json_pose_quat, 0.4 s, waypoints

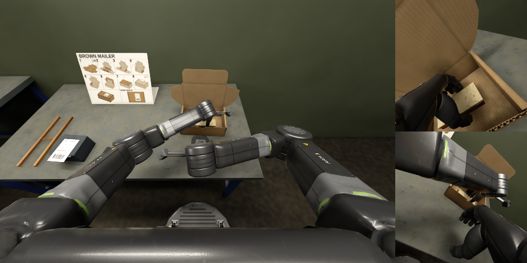R 321 2 128, 0 0 -100, 100 -6 0, 63, tips 15 8 124, 21 85 125, 4 86 125, -13 86 121, -27 88 109. L 577 -56 33, 0 1 -100, -100 6 0, 63, tips 15 -7 124, 21 -85 125, 4 -85 125, -13 -88 122, -28 -88 109. Base. Head 0 52. Camera 81 -1 616, 59 0 -81, 0 -100 0
{"right": {"position": [0.321, 0.002, 0.128], "rotation": [0.002, -0.727, -0.687, 0.000], "gripper": 0.063, "thumb": [0.015, 0.008, 0.124], "index": [0.021, 0.085, 0.125], "middle": [0.004, 0.086, 0.125], "ring": [-0.013, 0.086, 0.121], "little": [-0.027, 0.088, 0.109]}, "left": {"position": [0.577, -0.056, 0.033], "rotation": [0.002, -0.687, 0.726, 0.002], "gripper": 0.063, "thumb": [0.015, -0.007, 0.124], "index": [0.021, -0.085, 0.125], "middle": [0.004, -0.085, 0.125], "ring": [-0.013, -0.088, 0.122], "little": [-0.028, -0.088, 0.109]}, "base": [0.000, 0.000, 0.000], "head": [0.000, 0.908]}

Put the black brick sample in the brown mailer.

{"right": {"position": [0.320, 0.002, 0.128], "gripper": 0.064, "index": [0.021, 0.086, 0.125]}, "left": {"position": [0.570, -0.053, 0.101], "rotation": [0.001, -0.687, 0.726, 0.001], "thumb": [0.015, -0.008, 0.125], "ring": [-0.013, -0.087, 0.122]}, "head": [-0.002, 0.907]}
